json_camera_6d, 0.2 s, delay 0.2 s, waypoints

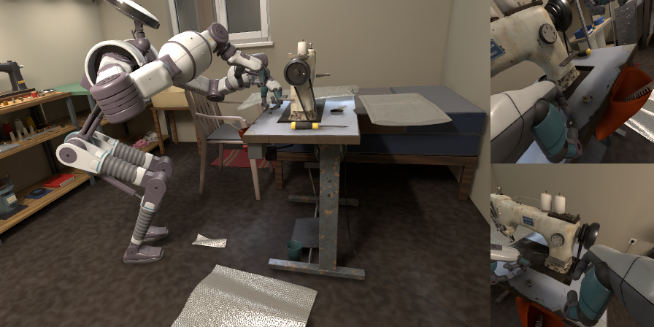R 35 -306 1293, 14 72 67, 98 0 -20, 13, tips 24 34 133, 26 82 135, 8 54 93. L 129 -266 1560, 3 95 31, -67 -21 71, 17, tips 24 -32 133, 26 -84 135, 9 -54 93. Base. Camera 1132, -8 -92 -39
{"right": {"position": [0.035, -0.306, 1.293], "rotation": [0.148, -0.689, 0.709, 0.979, 0.001, -0.204], "gripper": 0.013, "thumb": [0.024, 0.034, 0.133], "index": [0.026, 0.082, 0.135], "middle": [0.008, 0.054, 0.093]}, "left": {"position": [0.129, -0.266, 1.560], "rotation": [-0.743, 0.228, -0.629, -0.669, -0.209, 0.714], "gripper": 0.017, "thumb": [0.024, -0.032, 0.133], "index": [0.026, -0.084, 0.135], "middle": [0.009, -0.054, 0.093]}, "base": [0.000, 0.000, 0.000]}

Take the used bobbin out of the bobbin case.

{"right": {"position": [0.035, -0.306, 1.293], "rotation": [0.148, -0.689, 0.709, 0.979, 0.001, -0.204], "gripper": 0.013, "thumb": [0.024, 0.034, 0.133], "index": [0.026, 0.081, 0.135], "middle": [0.008, 0.054, 0.093]}, "left": {"position": [0.130, -0.263, 1.563], "rotation": [-0.743, 0.228, -0.629, -0.669, -0.209, 0.714], "gripper": 0.017, "thumb": [0.024, -0.032, 0.133], "index": [0.026, -0.084, 0.135], "middle": [0.009, -0.054, 0.093]}, "base": [0.000, 0.000, -0.001]}
